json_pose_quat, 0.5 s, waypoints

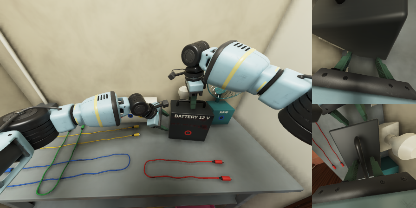R 631 -99 1038, 8 -14 -99, 100 4 7, 36. L 631 10 912, 37 -58 -72, -90 -2 -45, 70. Base. Camera 216 15 1292, 83 10 -55, 12 -99 0
{"right": {"position": [0.631, -0.099, 1.038], "rotation": [0.077, 0.694, 0.715, -0.024], "gripper": 0.036}, "left": {"position": [0.631, 0.010, 0.912], "rotation": [0.055, 0.612, -0.698, 0.367], "gripper": 0.070}, "base": [0.000, 0.000, 0.000]}

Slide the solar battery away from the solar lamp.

{"right": {"position": [0.631, -0.102, 1.037], "gripper": 0.000}, "left": {"position": [0.627, -0.009, 0.914], "rotation": [0.066, 0.606, -0.697, 0.377]}, "base": [0.000, 0.000, 0.001]}
